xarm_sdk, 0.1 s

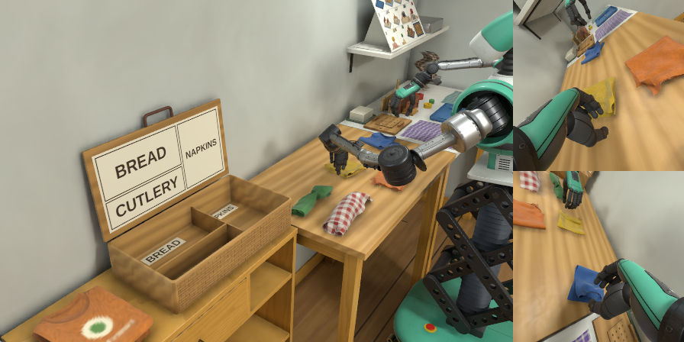R 460 -289 944, 2 1 -100, 70 71 2, 31, tips 15 24 124, 21 69 126, 4 70 125, -12 70 121, -27 72 109. L 515 160 846, 2 -8 -100, -18 98 -8, 25, tips 15 -27 124, 21 -67 125, 4 -66 125, -13 -67 122, -27 -69 109. Base. Camera -218 1688 1712, 53 -71 -46, -80 -59 0
right.set_servo_cartesian([459.5, -289.0, 944.2, 179.1, 0.5, 135.6])
right.set_gripper_position(271)
right.move_thumb(14.8, 23.8, 124.2)
right.move_index(20.8, 69.4, 125.8)
right.move_middle(3.7, 69.5, 125.5)
right.move_ring(-12.3, 69.9, 121.5)
right.move_little(-27.2, 71.6, 109.2)
left.set_servo_cartesian([514.9, 159.6, 845.9, -175.5, 0.1, -169.7])
left.set_gripper_position(219)
left.move_thumb(15.0, -26.8, 124.4)
left.move_index(20.9, -66.6, 125.1)
left.move_middle(4.1, -66.4, 125.3)
left.move_ring(-12.8, -66.9, 121.9)
left.move_little(-27.4, -68.6, 109.3)
base.move(0.0, 0.0, 0.0)

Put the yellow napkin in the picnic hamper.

right.set_servo_cartesian([459.5, -289.1, 944.2, 179.1, 0.5, 135.6])
right.set_gripper_position(270)
right.move_thumb(14.7, 23.6, 124.2)
right.move_index(20.8, 69.6, 125.8)
right.move_middle(3.7, 69.7, 125.5)
right.move_little(-27.1, 71.6, 109.2)
left.set_servo_cartesian([517.7, 163.4, 866.5, -178.6, -0.2, -173.7])
left.set_gripper_position(218)
left.move_thumb(15.0, -26.6, 124.8)
left.move_index(21.0, -67.2, 125.2)
left.move_middle(4.1, -66.5, 125.3)
left.move_ring(-12.8, -66.9, 121.8)
left.move_little(-27.3, -68.6, 109.2)
base.move(-0.1, 0.1, 0.0)
